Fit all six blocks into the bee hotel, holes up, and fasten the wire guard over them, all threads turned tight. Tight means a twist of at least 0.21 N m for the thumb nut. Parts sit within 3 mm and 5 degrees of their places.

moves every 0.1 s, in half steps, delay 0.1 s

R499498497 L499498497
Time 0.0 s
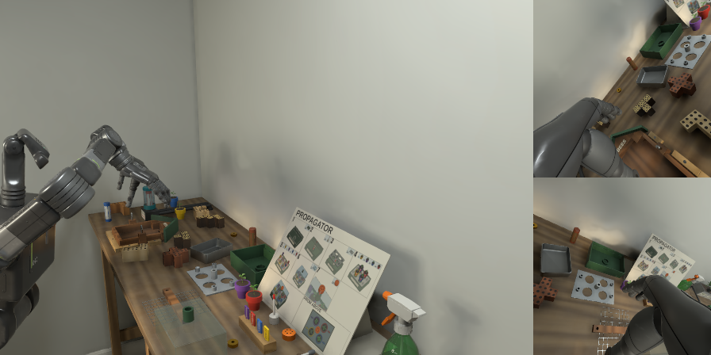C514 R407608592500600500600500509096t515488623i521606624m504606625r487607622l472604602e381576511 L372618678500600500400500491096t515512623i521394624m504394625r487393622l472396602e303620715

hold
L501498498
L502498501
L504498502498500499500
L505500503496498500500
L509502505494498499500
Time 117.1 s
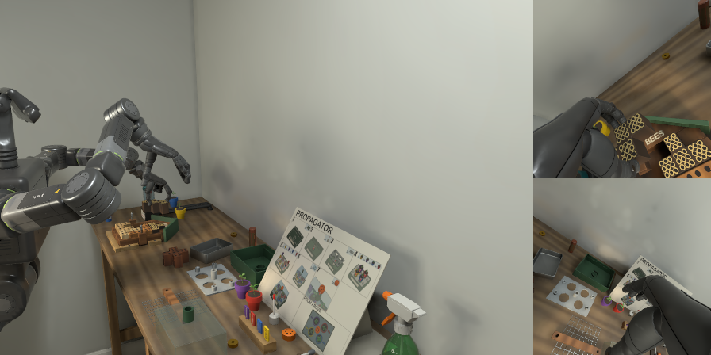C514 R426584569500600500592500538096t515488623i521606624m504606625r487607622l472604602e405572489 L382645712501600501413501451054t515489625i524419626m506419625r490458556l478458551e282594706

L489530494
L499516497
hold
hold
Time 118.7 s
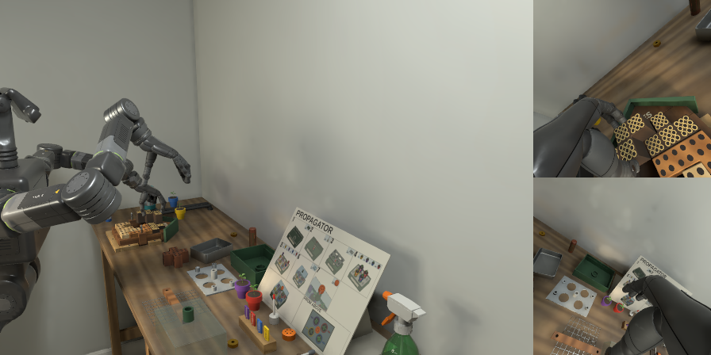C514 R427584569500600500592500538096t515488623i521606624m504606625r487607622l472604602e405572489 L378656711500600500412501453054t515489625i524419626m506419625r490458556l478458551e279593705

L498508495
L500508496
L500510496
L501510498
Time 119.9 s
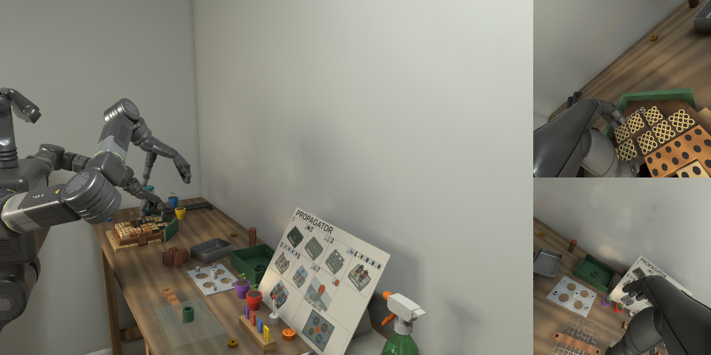C514 R427584569500600500592500538096t515488623i521606624m504606625r487607622l472604602e405572489 L378663711500600500412500453054t515489625i524419626m506419626r490458556l478458551e280594706

L501508498
L501506498500502500500
hold
hold
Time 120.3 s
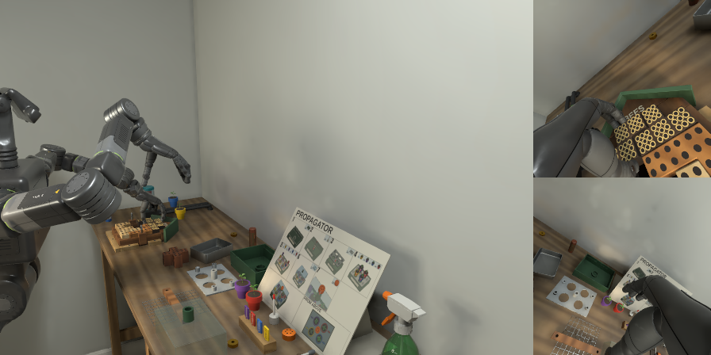C514 R427584569500600500592500538096t515488623i521606624m504606625r487607622l472604602e405572489 L378665711500600500412501453054t514489625i524419626m506419626r490457556l478458551e281595706

hold
hold
L499498497502498501500
L499498497502496501500t500491499i500505499m500505499
Lt500497500i500502500m500502500
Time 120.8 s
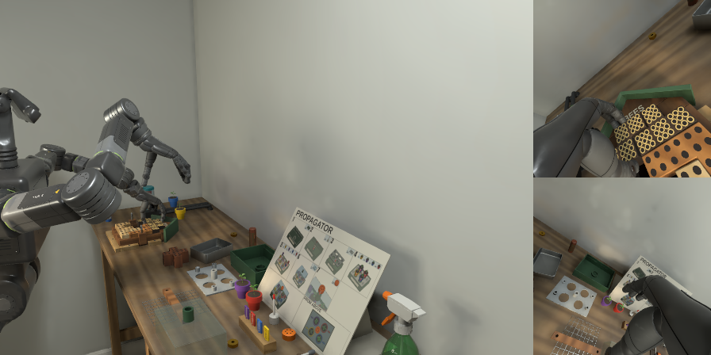C514 R427584569500600500592500538096t515488623i521606624m504606625r487607622l472604602e405572489 L378665711500600501412501453054t514489625i524419626m506419626r490457556l478458551e281595706

L499496497t500501500i500499500m500499500
Lt500501500i500498500m500498500
Lt500501500i500498500m500498500
Lt500502500i500497500m500497500
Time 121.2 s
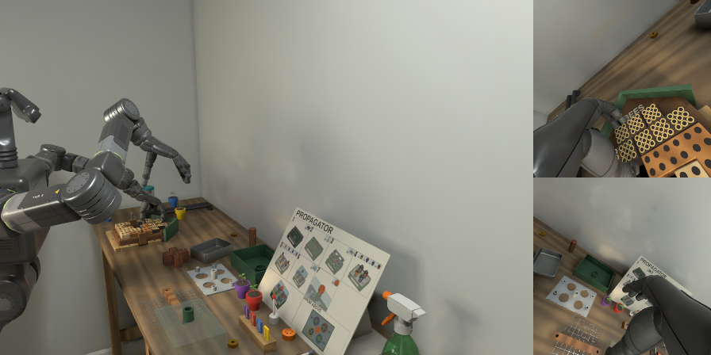C514 R427584569500600500592500538096t515488623i521606624m504606625r487607622l472604602e405572489 L378665711500600501412501452058t514491624i524418625m507418626r490457556l478458551e281595706

Lt500502500i500497500m500497500
Lm500496500
L500490500
L500480500
L501462498m499498500r500500501
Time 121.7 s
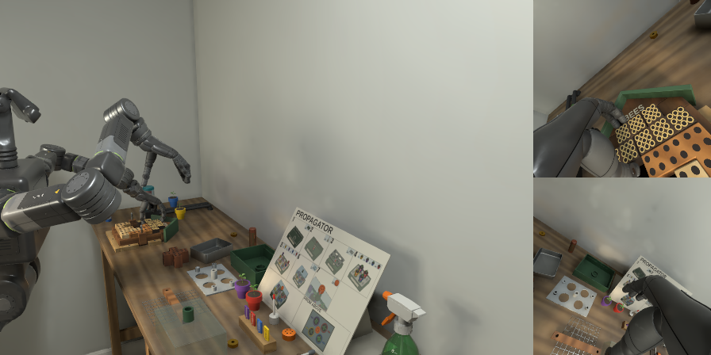C514 R426584569500600500592500538096t515488623i521606624m504606625r487607622l472604602e405572489 L378664711500600501412501452063t514493625i524415625m507414626r490457556l478458551e280594706

L500442496t501500500m499500500r500501502l500500503
L500428496m500501500r500502506l500501504
L499430497r500501504l501502506
L498442499r500503504l501501503
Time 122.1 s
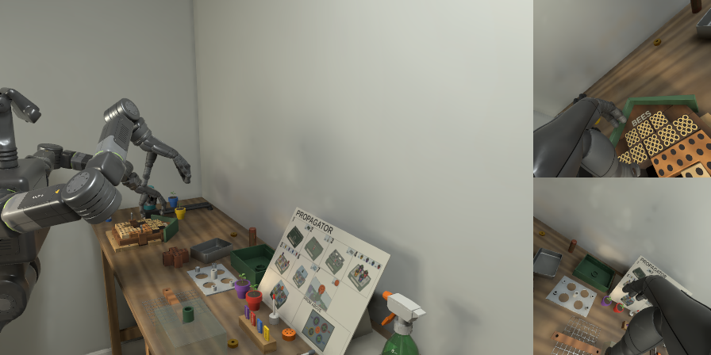C514 R427584569500600500592500538096t515488623i521606624m504606625r487607622l472604602e405572489 L378655711500600501412501452064t514493624i524415625m506413626r490458559l478459553e279593705

L500458500r500502504l500500502
L501474498l500500502
hold
Lr500499501
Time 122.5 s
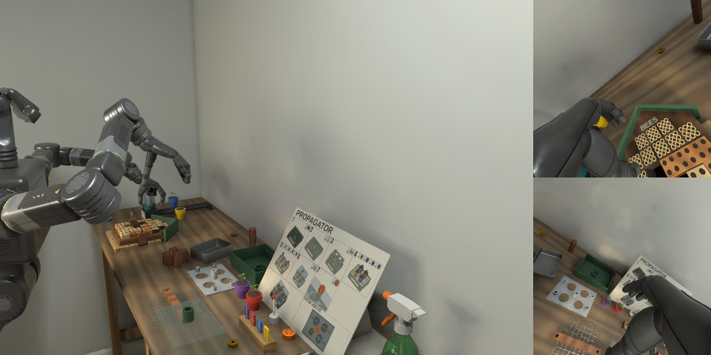C514 R426584569500600500592500538096t515488623i521606624m504606625r487607622l472604602e405572489 L378646711500600501412501452063t515493625i524415625m506414626r490461564l478460558e278592705

Lr500499501
Lr500499501l500501501
Lt501499500i500499500
Lt516493501i500490499m500496500r500500502
Lt543469494i501472494m500484501r500500516l501501506
Lt554445477i502456482m499460496r497474548l497492530
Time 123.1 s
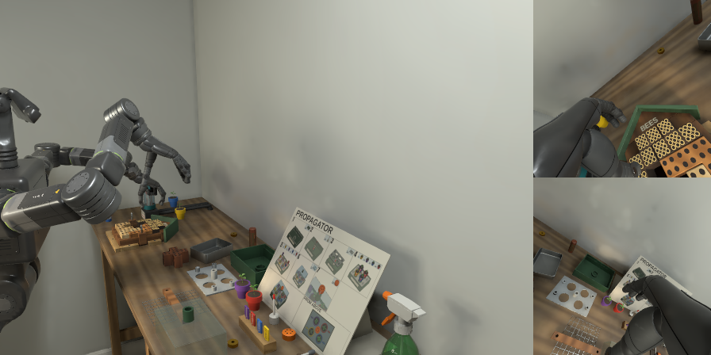C514 R426584569500600500592500538096t515488623i521606624m504606625r487607622l472604602e405572489 L378646711500600501412501452064t525489625i524408625m506412626r490460567l478461560e278592705

Lt536429460i502458477m498444481r493423546l487457544
Lt501433455i501475483m498454476r493403515l479424522
Lt483456470m499475482r496428487l482431497
Lt488482488i500494494m500495496r499470483l495464487
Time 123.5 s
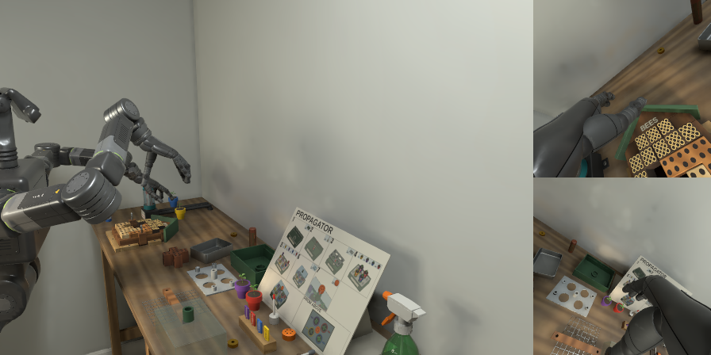C514 R427584569500600500592500538096t515488623i521606624m504606625r487607622l472604602e405572489 L378646711500600501412500452043t574417588i526363604m505356611r484390619l464420605e278592705

Lt495499501i497506506m500508507r500490492l501489492
Lt497514510i491536523m499548522r501519512l502502502
Lt488528513i490570528m500590502r504567515l507538513
Lt476540507i495574515m501589467r507595482l515572495
